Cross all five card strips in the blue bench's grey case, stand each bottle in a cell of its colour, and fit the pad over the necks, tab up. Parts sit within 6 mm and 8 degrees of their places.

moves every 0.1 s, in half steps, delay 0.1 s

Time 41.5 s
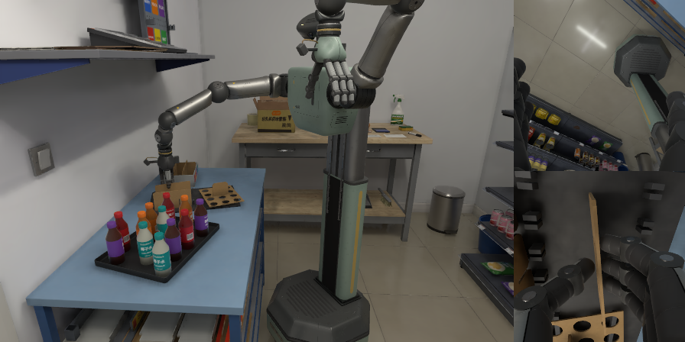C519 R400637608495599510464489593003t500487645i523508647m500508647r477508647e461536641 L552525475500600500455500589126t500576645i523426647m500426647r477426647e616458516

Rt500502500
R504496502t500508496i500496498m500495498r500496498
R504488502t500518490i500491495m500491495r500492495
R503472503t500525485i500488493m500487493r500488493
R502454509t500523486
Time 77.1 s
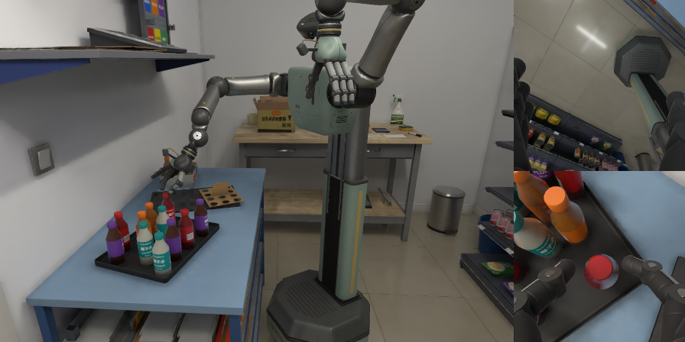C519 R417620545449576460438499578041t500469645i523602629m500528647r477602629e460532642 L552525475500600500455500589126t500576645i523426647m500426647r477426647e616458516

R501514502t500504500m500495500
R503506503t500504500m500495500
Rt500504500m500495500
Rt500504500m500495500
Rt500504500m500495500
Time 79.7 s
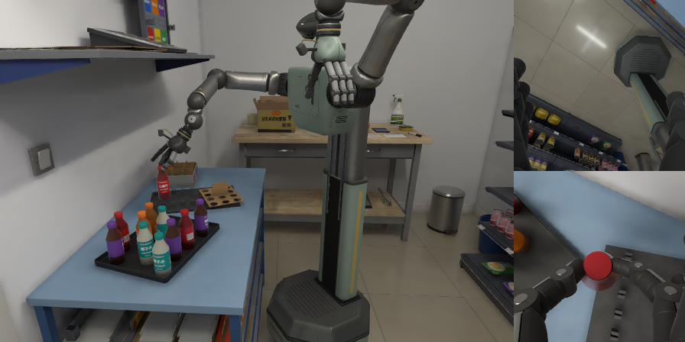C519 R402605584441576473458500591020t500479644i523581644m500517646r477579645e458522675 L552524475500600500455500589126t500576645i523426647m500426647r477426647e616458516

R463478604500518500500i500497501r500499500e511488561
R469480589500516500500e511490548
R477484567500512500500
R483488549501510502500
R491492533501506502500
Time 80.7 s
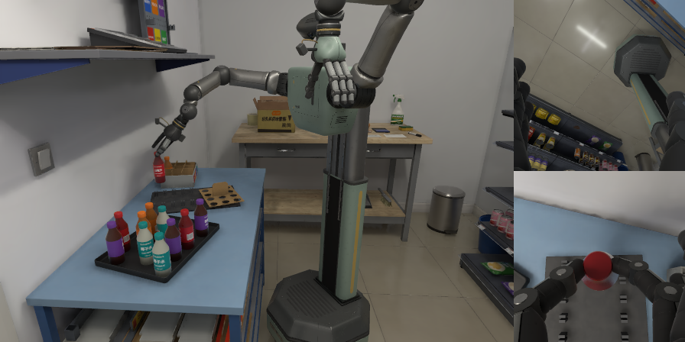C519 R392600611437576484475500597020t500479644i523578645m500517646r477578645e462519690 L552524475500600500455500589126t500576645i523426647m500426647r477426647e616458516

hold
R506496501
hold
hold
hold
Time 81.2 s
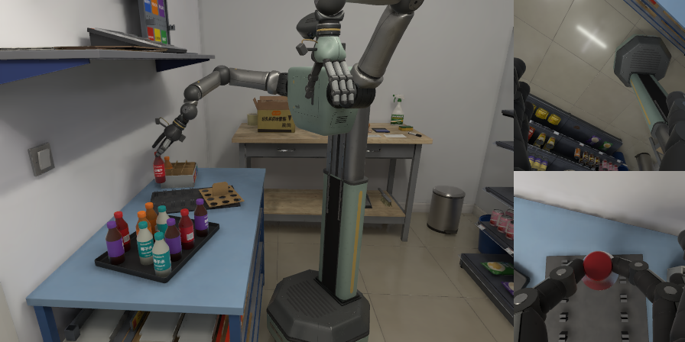C519 R392600611437576484475500597020t500479644i523578645m500517646r477578645e462519690 L552524475500600500455500589126t500576645i523426647m500426647r477426647e616458516

B501502499
B504509495
B508520488
B513531482
B517540478
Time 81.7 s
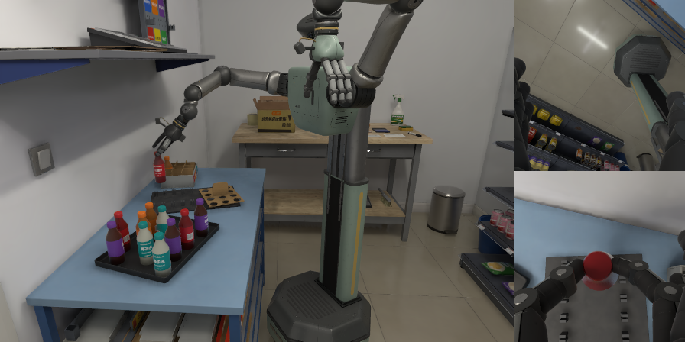C519 R392600612437576485478500597020t500479644i523578645m500517646r477578645e465519685 L548524472500600499457501590126t500576645i523426647m500426647r477426647e612458506

B521547475
B524554471
B526557468
B526558467
B527559466
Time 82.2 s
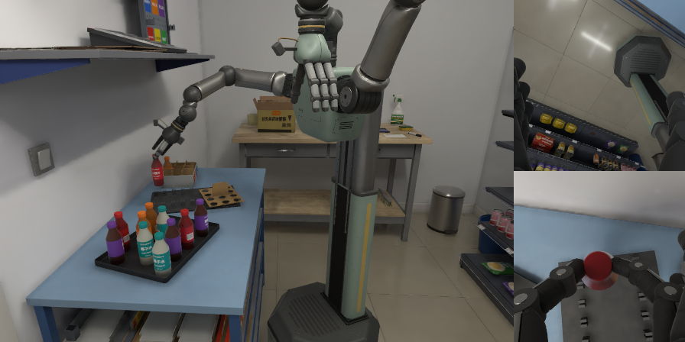C519 R393600600436576492488500599020t500479644i523578645m500517646r477578645e473519666 L533525443500600500467500594126t500576645i523426647m500426647r477426647e600458472

B526557468
B524554470
B521548473
B519541476
B514532482
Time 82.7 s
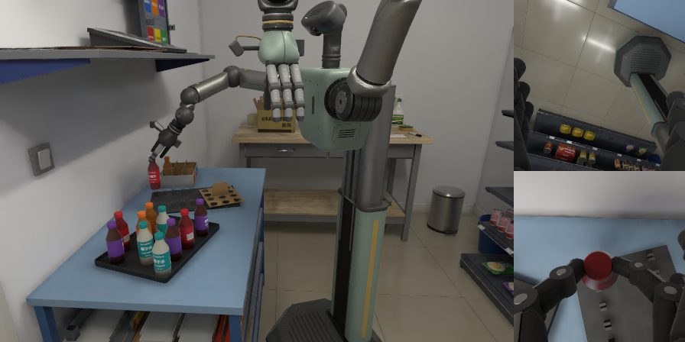C519 R392600589435576500500499600020t500479644i523578645m500517646r477578645e479519648 L513525418500600500478500598126t500576645i523426647m500426647r477426647e584458440

B510523487
B505512493
R505496506
hold
hold
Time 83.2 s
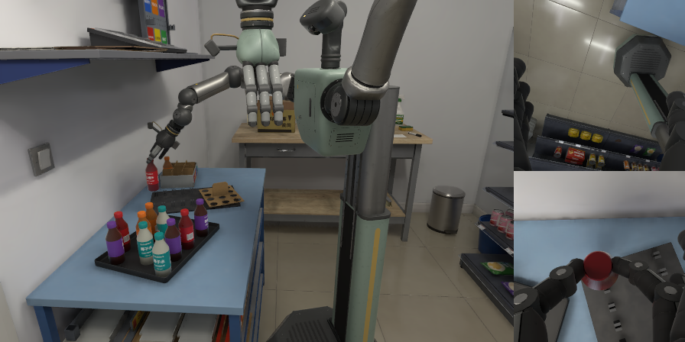C519 R392600587435576502503500600020t500479644i523578645m500517646r477578645e481519644 L507524412500600500481500598126t500576645i523426647m500426647r477426647e580458434

hold
hold
hold
hold
hold
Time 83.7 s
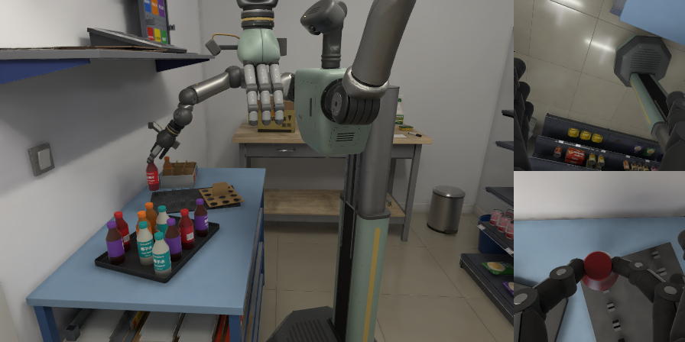C519 R392600587435576502503500600020t500479644i523578645m500517646r477578645e480519643 L507525412500600500481500598126t500576645i523426647m500426647r477426647e580458434

hold
hold
R501492520500504500500
R500486544500508500500
R496478575500512500500
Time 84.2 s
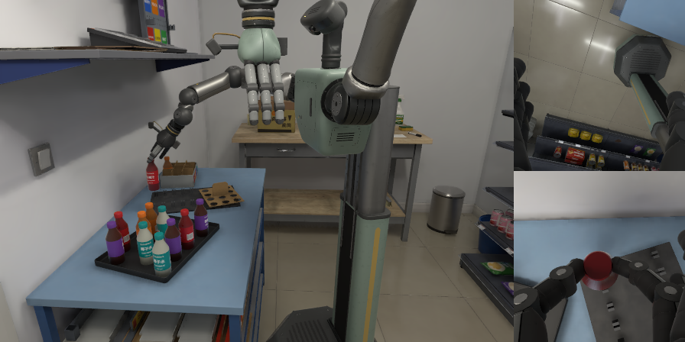C519 R392599590435576503505500600020t500479644i523578645m500517646r477578645e482519646 L507525412500600500481500598126t500576645i523426647m500426647r477426647e580458434

R497472598500516500500
R496470613500520500500
R495468617498520501500
R493468616501520502500
R494468613501520502500e526492525
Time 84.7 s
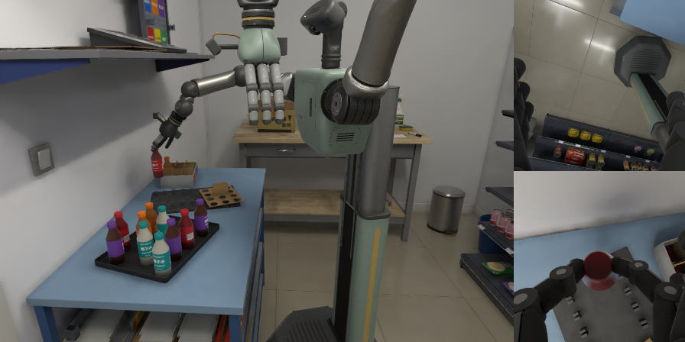C519 R390592619437576514521500598020t500479644i523577645m500517646r477578645e491519657 L507524413500600500481500598126t500576645i523426647m500426647r477426647e580458434

R492468612500520500500
R494468607500520500500
R496472593500520500500
R497476582501518502500
R498482561501512502500
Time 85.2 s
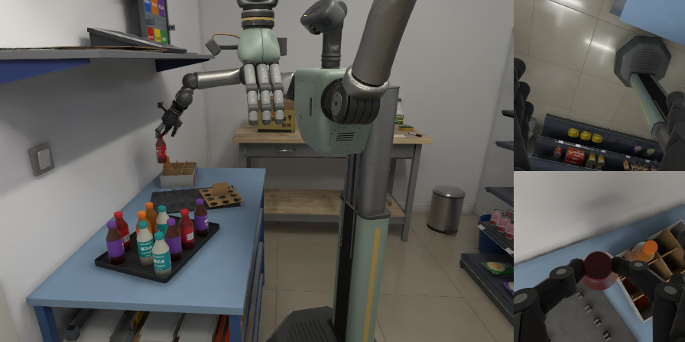C519 R387585649440576525539500592020t500479644i523577645m500517646r477578645e497518662 L507524413500600500481500598126t500576645i523426647m500426647r477426647e580458433

R500490544
R500508526500504500500
R503530510
R503548500
R503560500
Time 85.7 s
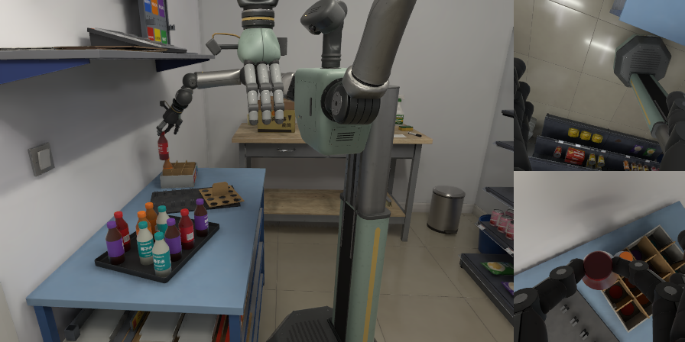C519 R386589658442576528544500590020t500479644i523577645m500517646r477578645e497521663 L507524413500600500481500598126t500576645i523426647m500426647r477426647e580458433

R503552500
R504536499
R503516497
hold
hold
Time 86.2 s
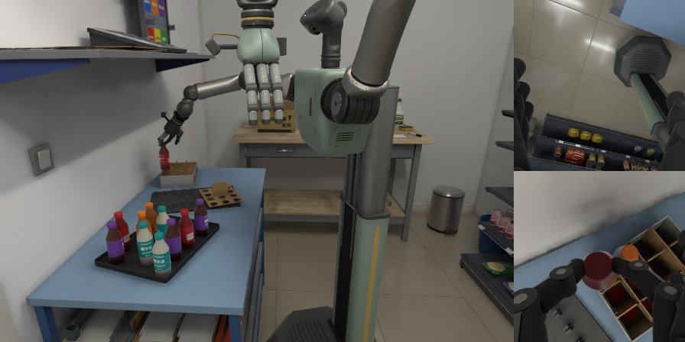C519 R386600658442576528544500590020t500479644i523577645m500517646r477578645e496524663 L507524413500600500481500598126t500576645i523426647m500426647r477426647e580458433

hold
hold
hold
R503494497
hold
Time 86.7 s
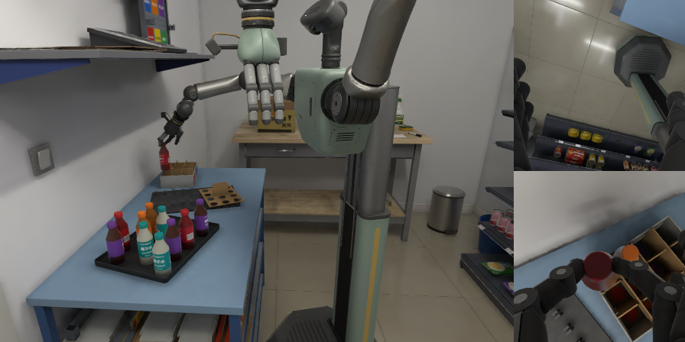C519 R386600658442576528544500590020t500479644i523577645m500517646r477578645e496524663 L507524413500600500481500598126t500576645i523426647m500426647r477426647e580458433

hold
hold
R507500502
R508508507
R508516507e499502498
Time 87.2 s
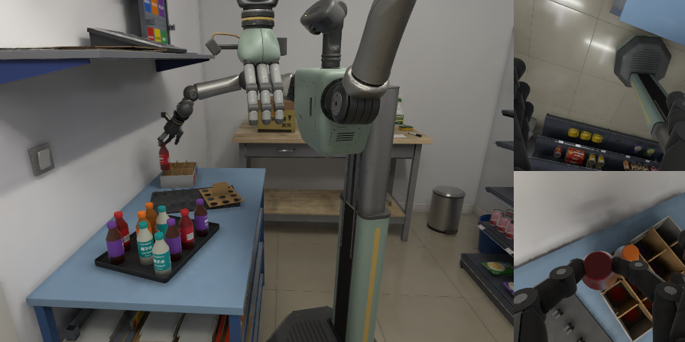C519 R386600658442576528544500590020t500479644i523577645m500517646r477578645e497524663 L507524412500600500481500598126t500576645i523426647m500426647r477426647e580458433

R505520503e493502495
R503526500
R503536497
R502548496
R502554496
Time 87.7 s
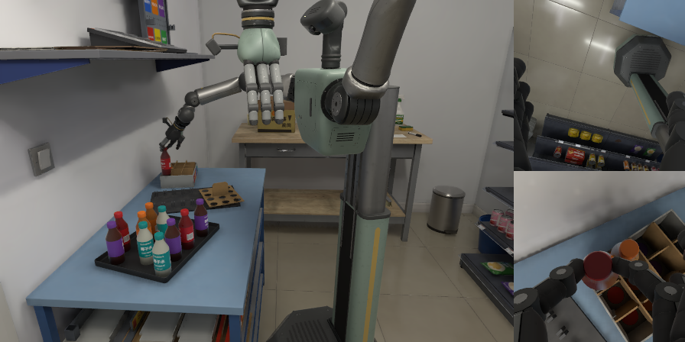C519 R387609659442576528544500590020t500479644i523577645m500517646r477578645e495527662 L507524413500600500481500598126t500576645i523426647m500426647r477426647e580458434

R502556496
R502548496
R503534497
R503518497
R503506497
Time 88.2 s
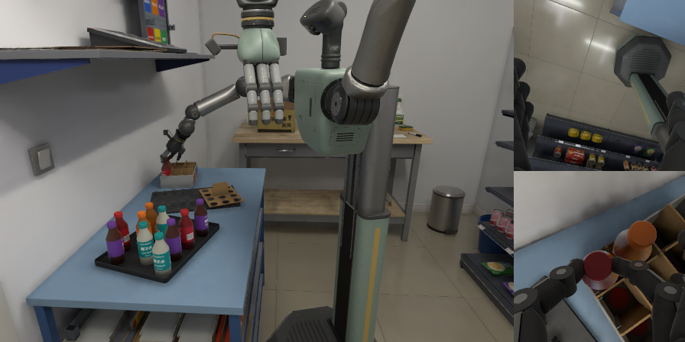C519 R386623659442576528544500590020t500479644i523577645m500517646r477578645e492532659 L507524413500600500481500598126t500576645i523426647m500426647r477426647e580458434

hold
hold
hold
Rt500512496m500480492
R503498500t500504499m500493498
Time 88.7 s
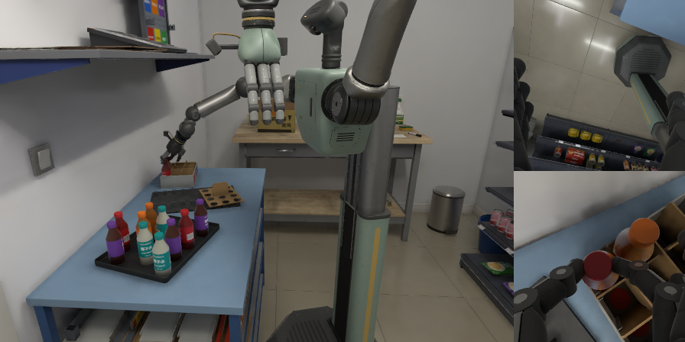C519 R386623658441576529544500590020t500479644i523577645m500517646r477578645e492532659 L507524412500600500481500598126t500576645i523426647m500426647r477426647e580458434

R503498500t500499500m500501500
hold
Rt500499500m500501500
R503494500
R503476500t500497500m500502500
R503456497t500493500i500508496m500508500r500508496
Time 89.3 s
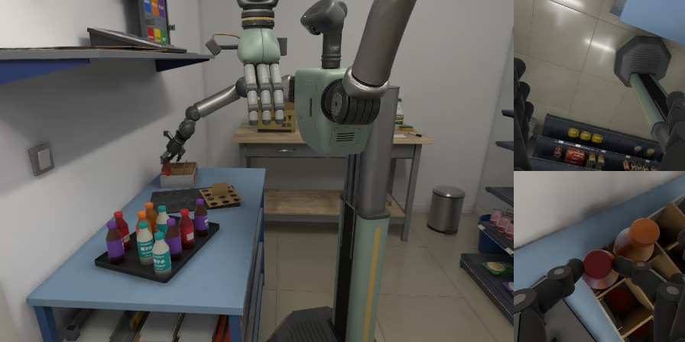C519 R386622659442576528544500590025t500477645i523577645m500519647r477578645e493531660 L507524412500600500481500598126t500576645i523426647m500426647r477426647e580458434

R504446489500498500500t500489500i500516491m500511500r500514492
R508448475500496500500t500490500i500517491m500511500r500514492
R516466446500490500500i500516490r500513491
R521484418500484500500t500497500i500511492m500504500r500511492e500484497
R525494397500480500500i500507494r500509493
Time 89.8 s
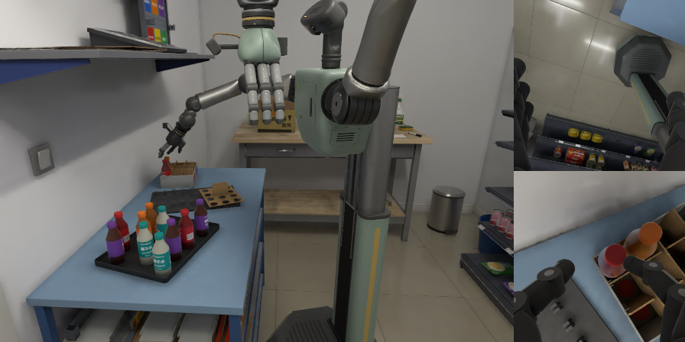C519 R389612647440576524537500593048t500466645i523598633m500531647r477595635e495527662 L507524413500600500481500598126t500576645i523426647m500426647r477426647e580458434

R528498382500478500500
R533498378500476500500i500503497r500504497
R534498377500476500500r500503498
R533498378500476500500i500504496
R532498377500474500500e469494468
